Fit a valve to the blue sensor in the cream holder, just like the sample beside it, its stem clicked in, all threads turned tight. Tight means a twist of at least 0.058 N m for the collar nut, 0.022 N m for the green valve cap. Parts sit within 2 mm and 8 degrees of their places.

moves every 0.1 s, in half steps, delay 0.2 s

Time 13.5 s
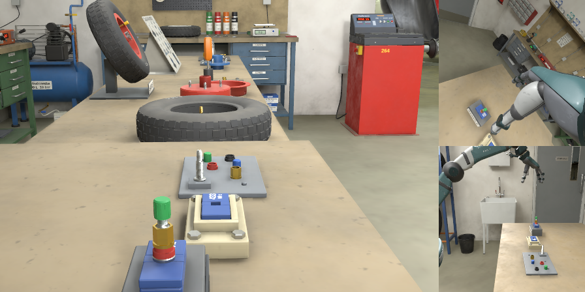C516 R497480332500600500406500466096t515488623i521606624m504606625e597469372

hold
Rm500498500
Ri498500500m500481499
Ri496500500m500456485
Ri495500500m501444462
Rm502457456
Ri498500500m502481467
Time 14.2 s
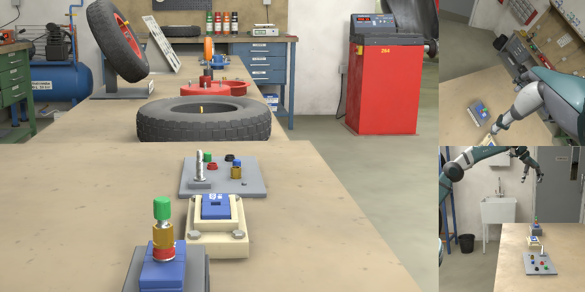C516 R497480332500600500406500466081t515488623i518606624m504563611e597469372

Rm501495486
Rm501499493
Rt500501500i499499500m500500495
R494506514500502500500t500511501i499489501
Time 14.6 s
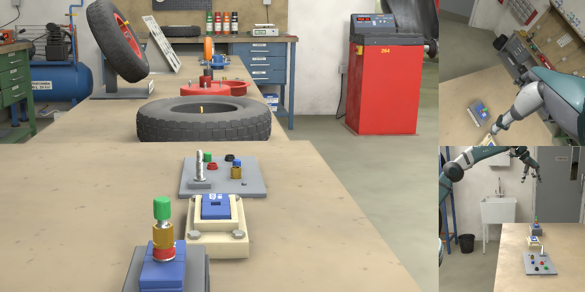C516 R497480332500600500406500466071t515488623i516605624m506543578e597469372

R486516534500506500500t500514501
R476528558502510502500t500515501i500485501
R468538578502512502500t500513500i500487500
R468546590502514502500t500513500i500487500
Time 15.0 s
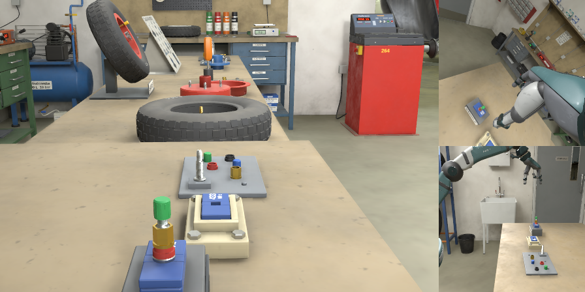C516 R494484338500600500405500470052t515501624i515593625m506544574e598468375

R470552594502514502500t500513500i500488500
R476556596502514502500t500512500i500488500
R478558596502514500500t500510500i500488500
R482560594502514500500t500509500i500489500
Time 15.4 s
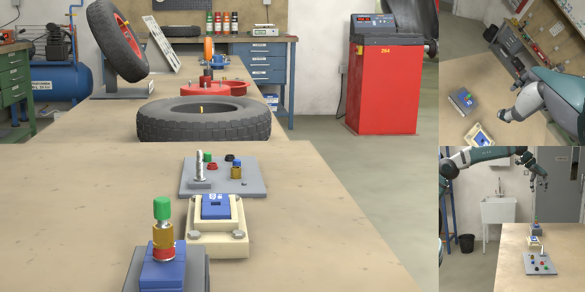C516 R488494357499600502402499480029t515516624i515577625m506544574e601465381

R488562592504512500500t500508500i500495500
R494564592504512500500t500499500
R498566592502514502500t500506498i501491498m500500499
R502568592502514502500t500501500i500499500m500500501
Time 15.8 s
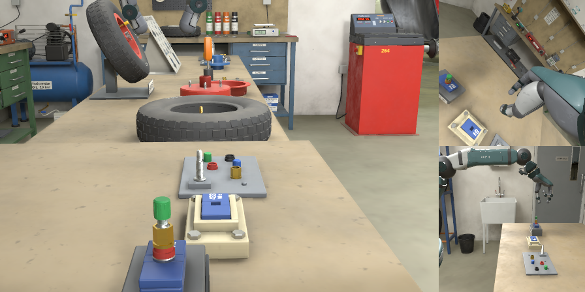C516 R486508376499600504401500489016t515525625i515568625m506544574e602464386

R508570590502512500500t501511498i501491498m500500499
R512572586504512498500t501518495i502485495m500500497
R518572584502512498500t500503499i500497499m500500499
R520564576502512500500t499494502i499508502m500500502
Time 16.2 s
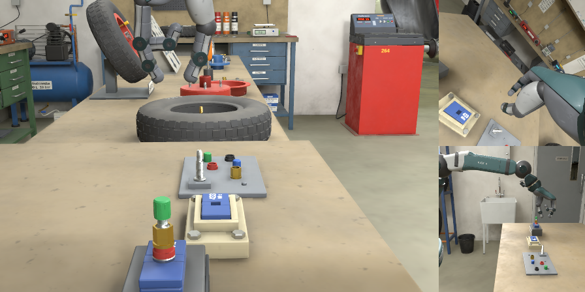C516 R487523394500600505400500499002t516534622i516558623m506544573e604463391

R520556564502510500500m500500502
R516544548502506500500m500500502
R512530534502504500500
R508516522
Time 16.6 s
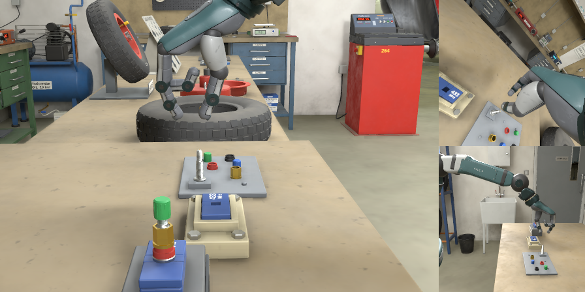C516 R491535407500600506400500506011t515528624i516565625m506544574e605463394

hold
R502502504
hold
R500500500
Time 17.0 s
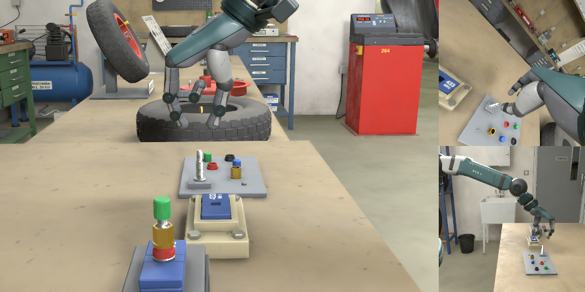C516 R492537410500600507400500507012t515527624i515566625m506544575e606463394

hold
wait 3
R500512500
R500524502
R500538502
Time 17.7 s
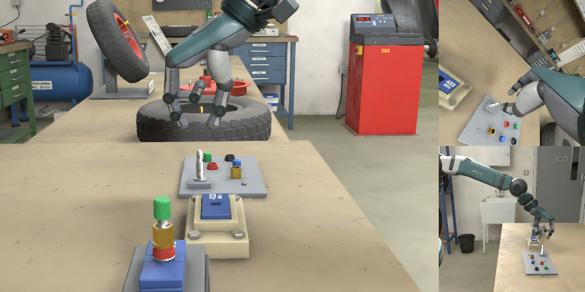C516 R492538410500600507400500507012t515527624i515566625m506544575e605463394

R502548502500500500500
R502552502
R500550500
R500532500
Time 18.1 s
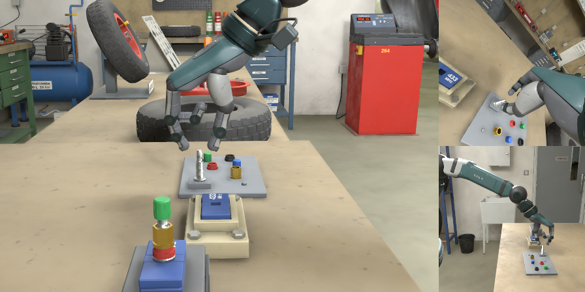C516 R492547410501600507400500507012t515527624i515566625m506544575e603464395

R500516500
R500504500
R500502500
hold
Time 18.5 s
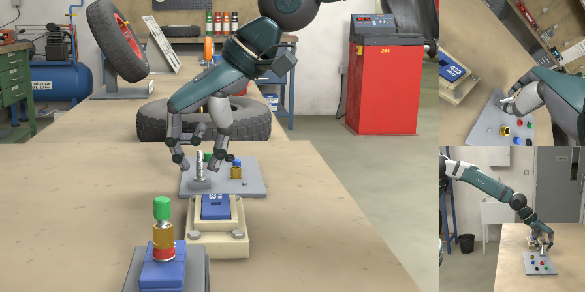C516 R492552410500600507400500507012t515527624i515566625m506544575e601465395

R500500500
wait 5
Rt500506500i500496500
hold
Rt500506500i500496500
Rt500505500i500495500
